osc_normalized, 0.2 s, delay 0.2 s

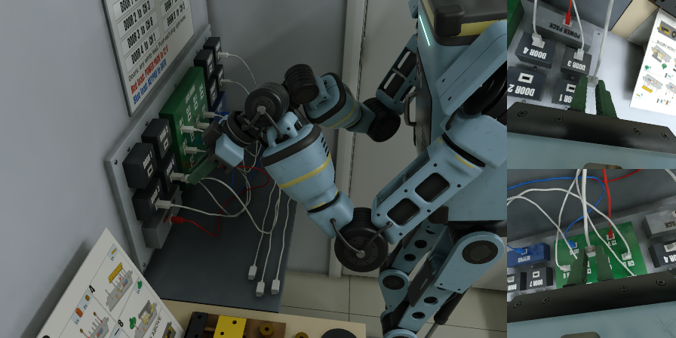R 495 -38 997, 71 -5 -71, 6 100 0, 15. L 531 261 1086, 70 13 -71, -18 98 1, 15. Base. Camera 264 961 1630, 17 -79 -59, -98 -17 -5

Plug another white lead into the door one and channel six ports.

[0.205, 0.008, -0.004, 0.000, 0.000, 0.000, 1.00, 0.130, -0.026, -0.004, -0.001, 0.001, -0.081, 1.00, 0.000, 0.000, 0.000]
